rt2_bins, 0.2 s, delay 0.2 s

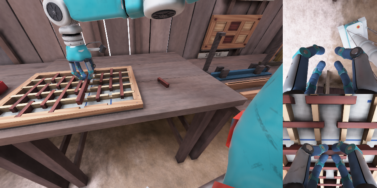R 583 -160 67, 1 0 -100, -24 97 0, 14, tips 0 -13 122, 14 0 122, 0 14 122, -14 0 123. L 389 302 226, -1 0 -100, 41 -91 0, 31, tips 0 22 123, 22 0 123, 0 -22 123, -22 0 123. Base. Head -43 38. Camera 140 -59 277, 58 -54 -61, -68 -73 0

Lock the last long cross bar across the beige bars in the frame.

0 127 128 122 129 127 128 255 128 128 128 128 128 128 128 128 128 128 128 128 128 128 128 128 128 128 192 128 128 128 128 128 128 128 128 128 128 128 128 128 128 128 128 128
